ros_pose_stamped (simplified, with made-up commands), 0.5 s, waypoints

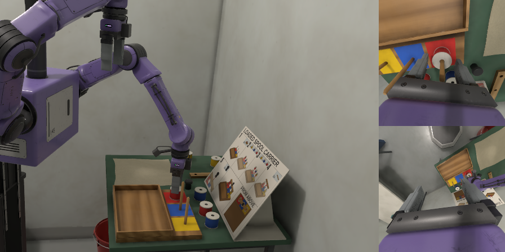R 340 -117 1355, 0 0 -100, 0 100 0, 94. L 533 126 871, 1 0 -100, 0 100 0, 64. Base. Camera 676 -1196 1569, -9 94 -32, 99 13 10
right_pose: {position: {x: 0.3396, y: -0.1174, z: 1.3550}, orientation: {x: 0.000, y: -1.000, z: 0.000, w: 0.000}}
right_gripper: {position: 0.0940}
left_pose: {position: {x: 0.5330, y: 0.1264, z: 0.8708}, orientation: {x: 0.001, y: 1.000, z: 0.000, w: 0.003}}
left_gripper: {position: 0.0644}
base: {forward: 0.0000, left: 0.0000, turn_left: 0.000}

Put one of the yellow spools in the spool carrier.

right_pose: {position: {x: 0.3390, y: -0.1175, z: 1.3551}, orientation: {x: 0.000, y: -1.000, z: 0.000, w: 0.000}}
left_pose: {position: {x: 0.5327, y: 0.1493, z: 0.9662}, orientation: {x: 0.001, y: 1.000, z: 0.000, w: 0.003}}
